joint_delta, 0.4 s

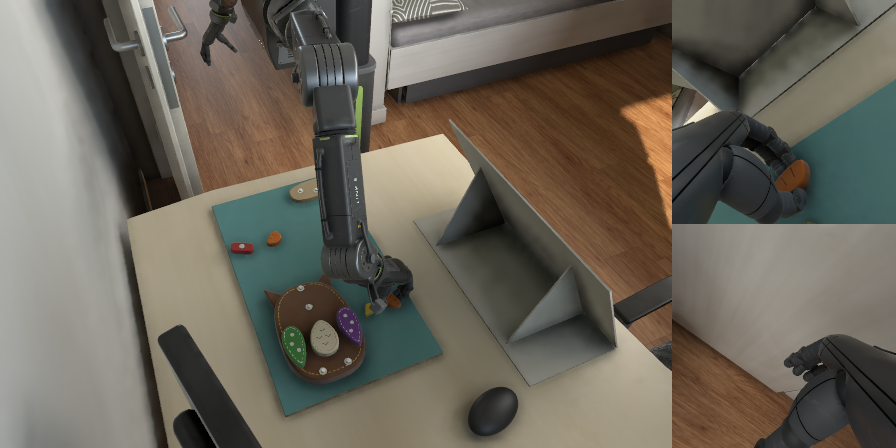R joints 82 128 -132 131 50 -31 19, 160 -427 688, -28 2 -96, 96 -1 -28, 81, tips 13 -10 103, 18 89 104, 3 90 105, -11 90 102, -24 88 86. L joints -30 111 -58 66 141 -64 137, 71 709 764, 0 -1 -100, 98 19 0, 20, tips 13 -22 104, 19 -55 105, 5 -54 104, -8 -34 52, -18 -33 47. Torso joints 614. Base. Camera 371 1176 1571, -25 -63 -74, -93 36 0

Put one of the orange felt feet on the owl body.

R500500500499501501499500 L530548461534507508465484t501489498i500506499m500504499r500500498l500499497
